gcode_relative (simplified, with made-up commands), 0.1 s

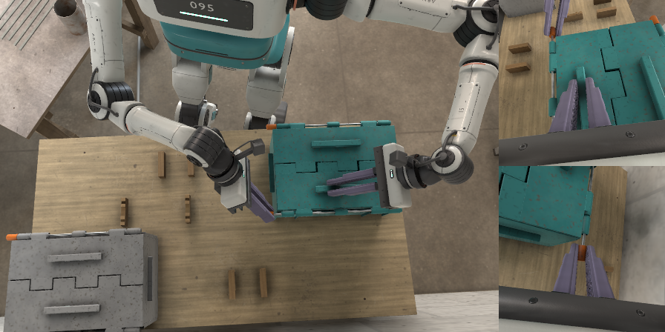R 492 208 151, 29 57 -77, 86 20 47, 13. L 406 347 172, 17 -68 -71, -97 -23 -1, 13. Base. Camera 613 185 1074, -24 -4 -97, -20 98 0

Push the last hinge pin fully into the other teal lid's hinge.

T1 G91 G1 X0.0 Y0.0 Z0.0 A0.0 B0.0 C0.0 S27.7
T2 G91 G1 X0.0 Y0.0 Z0.0 A0.0 B0.0 C0.0 S0.0
